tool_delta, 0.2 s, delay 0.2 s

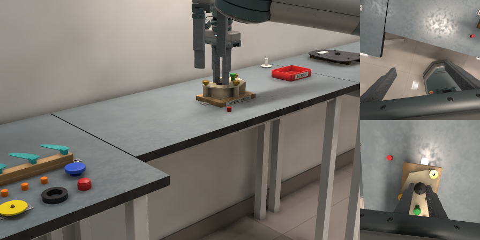R 132 420 1599, 0 100 0, -65 0 76, 32. L 75 262 1216, 0 100 0, 44 0 90, 128. Camera 491, 0 33 94, 100 1 0

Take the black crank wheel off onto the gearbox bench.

R500500489500500500468 L500500500500500500500
